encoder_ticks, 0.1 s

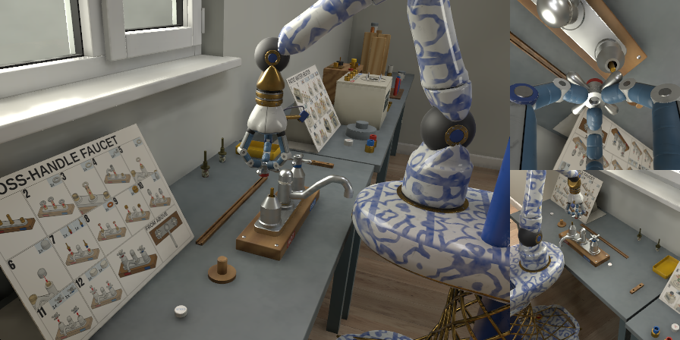R joints -20 15 1 114 -1 50 -83, 434 139 184, 1 -1 -100, -24 97 -1, 18, tips 0 -17 132, 14 8 132, -15 8 132. Torso joints 477. Base. Camera 127 1008 556, 33 -86 -38, -93 -37 5
1823,2221,2059,3347,2037,2618,1106,18,0,-17,132,14,8,132,-15,8,132,477,0,0,2048

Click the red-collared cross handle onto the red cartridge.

1797,2220,2072,3351,2034,2618,1143,3,0,-9,126,2,0,123,-1,1,123,477,0,0,2048
